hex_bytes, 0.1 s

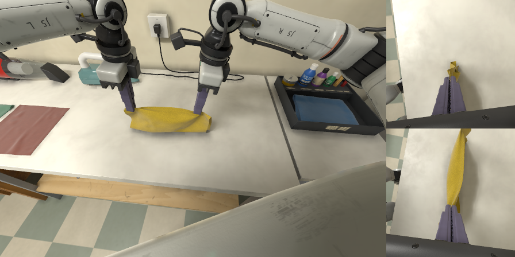R 15 333 336, -18 98 2, 7 -1 100, 2. L -202 334 349, -15 99 2, 6 -1 100, 2. Base. Head -17 52. Camera 466, 0 79 61, 100 0 0

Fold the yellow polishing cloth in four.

7A676087E800800800FF87AF768885800800800FE9800800800800800
